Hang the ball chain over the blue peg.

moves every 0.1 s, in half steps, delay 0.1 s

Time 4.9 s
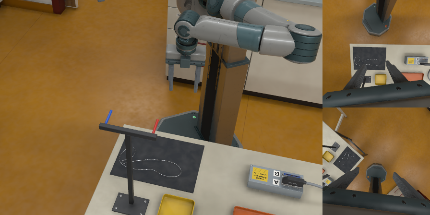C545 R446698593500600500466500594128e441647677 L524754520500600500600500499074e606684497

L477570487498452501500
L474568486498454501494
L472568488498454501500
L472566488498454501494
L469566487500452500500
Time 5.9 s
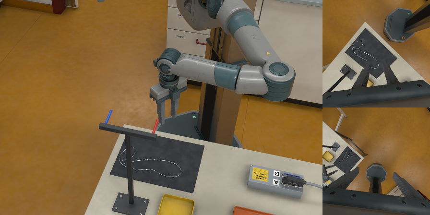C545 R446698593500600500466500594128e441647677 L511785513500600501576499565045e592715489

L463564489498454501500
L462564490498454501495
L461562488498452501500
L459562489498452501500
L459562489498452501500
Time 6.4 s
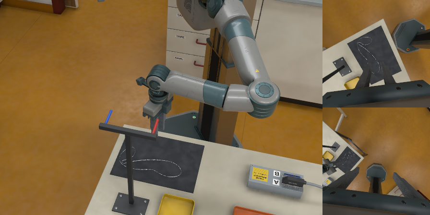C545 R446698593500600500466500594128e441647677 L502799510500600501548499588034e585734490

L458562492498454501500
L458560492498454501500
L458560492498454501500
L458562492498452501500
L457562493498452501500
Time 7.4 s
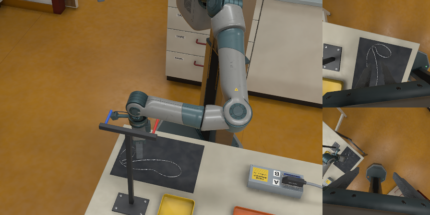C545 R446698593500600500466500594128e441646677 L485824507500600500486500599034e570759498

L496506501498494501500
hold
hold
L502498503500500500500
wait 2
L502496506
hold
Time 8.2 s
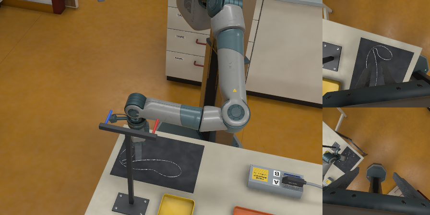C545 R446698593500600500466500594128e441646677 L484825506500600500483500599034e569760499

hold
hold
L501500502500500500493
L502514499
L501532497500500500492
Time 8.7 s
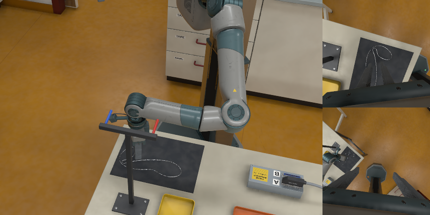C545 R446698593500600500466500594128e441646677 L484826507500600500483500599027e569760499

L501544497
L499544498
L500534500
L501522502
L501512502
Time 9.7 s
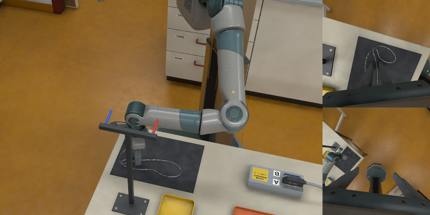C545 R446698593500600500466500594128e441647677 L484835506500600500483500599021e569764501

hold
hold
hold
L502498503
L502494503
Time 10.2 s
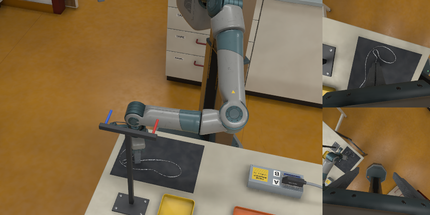C545 R446698593500600500466500594128e441647677 L484835506500600500483500599001e569764501

L502486503
L501476502
L499468503500502500500
L499464503500504500500
L499462503
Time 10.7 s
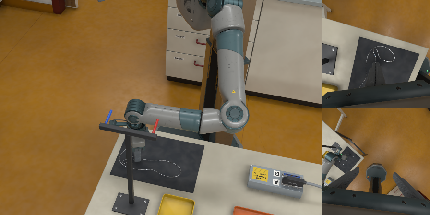C545 R446698593500600500466500594128e441646677 L484831506500600500484500599001e569762500

L500460500500504500500
L501458502500504500500
L501452502500506500500
L498444504500506500500
L497434502500506500500
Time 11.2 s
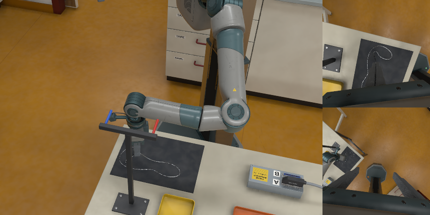C545 R446698593500600500466500594128e441646677 L483821506500600500488500599001e568758497

L495424503500508500500
L494410502500510500500
L492396503500512500500e475450478
L489382502500512500500e471424469
L487372499499514498500e469408465
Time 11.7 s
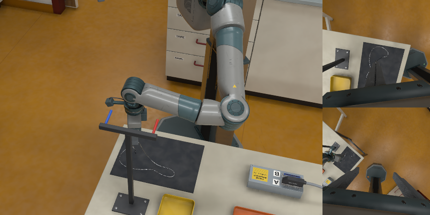C545 R446698593500600500466500594128e441646677 L482801506500600500496500600001e565748493

L484368501502514499500e465410470
L483366500502514499500e463414477
L483366500502514499500e465412480
L483366497500514500500e463408484
L482366495500514500500e465408488
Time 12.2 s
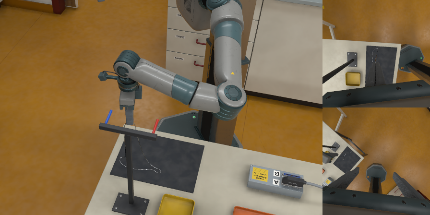C545 R446698593500600500466500594128e442646677 L478773505500600500507500600001e558728487

L481366494500514500500e461412493
L480366489500514500500e463412496
Re498504494 L480372485500514500500e466414499
L481382476500514500500e469418504
L481400469500512500500e475424505
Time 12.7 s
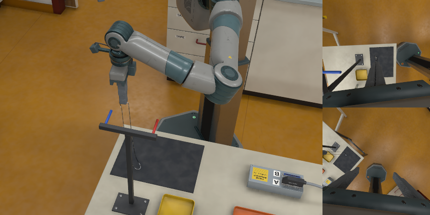C545 R446698593500600500466500594128e441647677 L473745501500600500517500599001e551708486

L483418461500510500500e480432506
L485438457500508500500e487442506
L487458456498508501500e489458505
L489476459498506501500e493470505
L491488465498504501500e495480503
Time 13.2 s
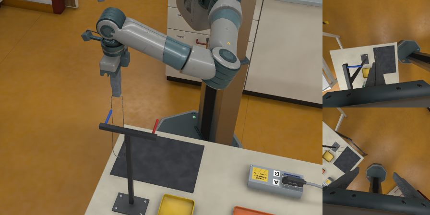C545 R446698593500600500466500594128e441646677 L469732492500600501524499597001e548696488

L496494476e492486503
hold
hold
hold
hold
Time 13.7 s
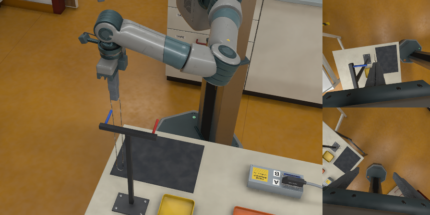C545 R446698593500600500466500594128e441647677 L469732488500600500525500597001e548695488

hold
hold
hold
hold
hold
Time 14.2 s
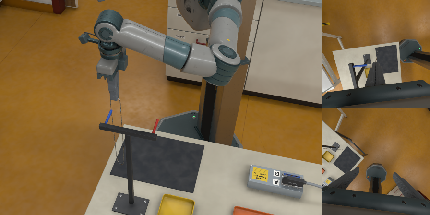C545 R446698593500600500466500594128e441647677 L469732488500600500525500597001e548695488

L501498502
L500498493
L498500482e494492502
L495502467e492486503
L491502455e491486504
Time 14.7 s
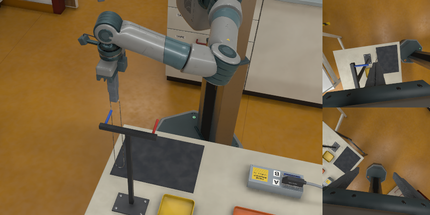C545 R446698593500600500466500594128e441647677 L468732485500600500525500597001e548694488

L488502447
L487502446
L487504453
L490506461
L494506473
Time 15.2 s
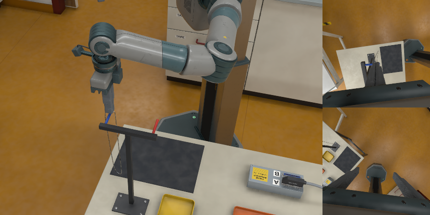C545 R446698593500600500466500594128e441647677 L465734474500600501525499597001e545693489

L498506482
hold
L502500499
L501498502
hold
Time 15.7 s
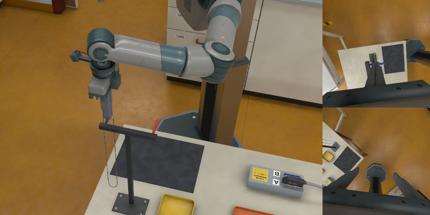C545 R446698593500600500466500594128e441647677 L465735471500600500525500597001e544693489

hold
L502496503500500500512
hold
hold
hold
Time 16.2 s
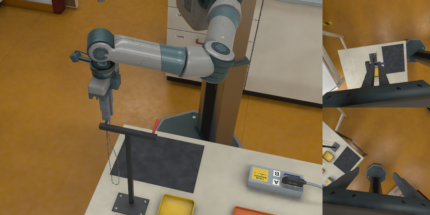C545 R446698593500600500466500594128e441647677 L465735471500600500525500597013e544693489

L501492504
L502478506
L505460514498500501512
L509438530e497462507
L514424553500502500530e507444510
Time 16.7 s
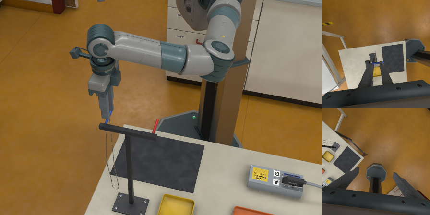C545 R446698593500600500466500594128e441647677 L465730473500600500524500597025e544690489

L521420580e518432512
R502498506 L526430596500500500526e525434512
L525448590e522444511
L520466571e517458510
L512482543
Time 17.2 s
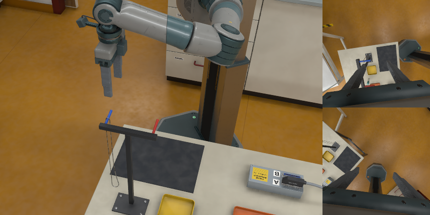C545 R446698594500600500466500594128e441647677 L469716489499600499525501597080e550677491

hold
hold
hold
hold
hold
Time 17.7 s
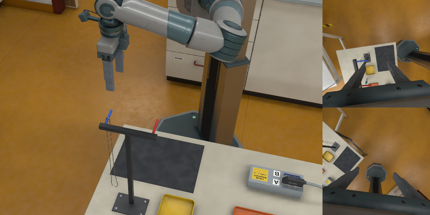C545 R446698593500600500466500594128e441647677 L470716491500600500525500597080e551676492

L502496506
L502496506
L500496507
hold
hold
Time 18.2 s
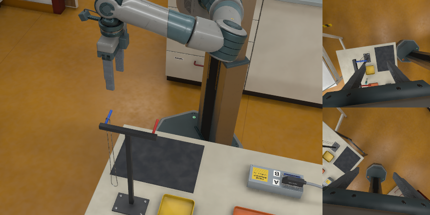C545 R446698593500600500466500594128e441647677 L470715492500600500525500597080e551676492

hold
hold
hold
hold
hold
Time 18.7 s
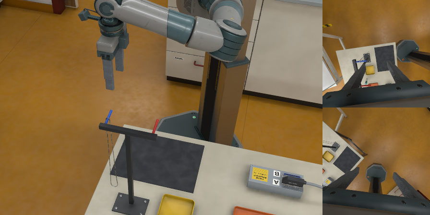C545 R446698593500600500466500594128e441647677 L470715492500600500525500597080e551676492

hold
hold
hold
hold
hold
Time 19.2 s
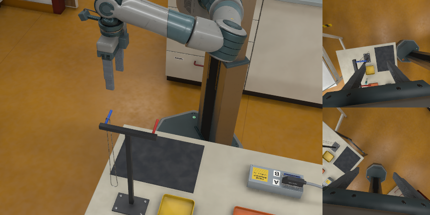C545 R446698593500600500466500594128e441647677 L470715492500600500525500597080e551676492

hold
hold
hold
hold
hold
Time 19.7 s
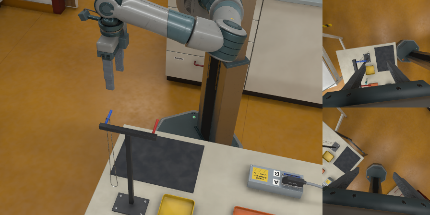C545 R446698593500600500466500594128e441647677 L470715492500600500525500597080e551676492

done
